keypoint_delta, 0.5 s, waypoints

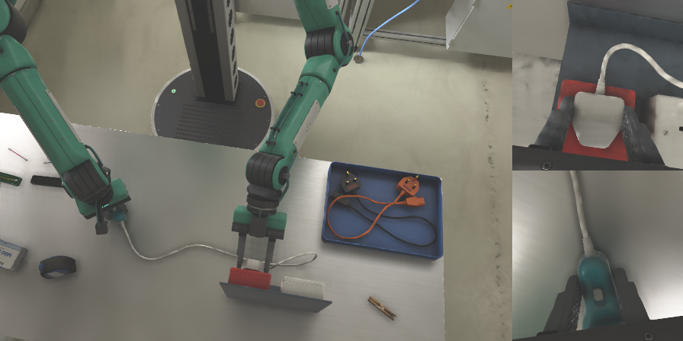R -368 1000 332, -1 100 0, -89 -1 -46, 34. L -10 893 175, -14 55 -82, 98 -1 -18, 48. Camera 1876, 0 91 41, 100 1 0

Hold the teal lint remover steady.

R500500500470499485530500516 L497499482489501502507500499
